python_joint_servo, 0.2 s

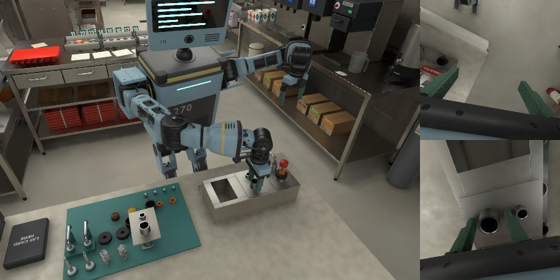R joints 101 -1 -92 55 91 -88 -21, 546 23 123, 0 0 -100, -97 22 0, 52. L joints 133 75 -96 117 -71 108 -135, 342 383 296, 0 0 -100, 0 100 0, 110. Torso joints 502. Base. Camera 1089 -547 906, -67 44 -60, 54 84 2
right.servo_j([1.758, -0.021, -1.600, 0.955, 1.581, -1.542, -0.371])
right.gripper.move(0.052)
left.servo_j([2.314, 1.315, -1.672, 2.048, -1.240, 1.884, -2.361])
left.gripper.move(0.110)
torso.move(0.502)
base.move(0.000, 0.000, 0.000)

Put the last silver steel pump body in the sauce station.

right.servo_j([1.776, -0.021, -1.587, 0.956, 1.588, -1.562, -0.371])
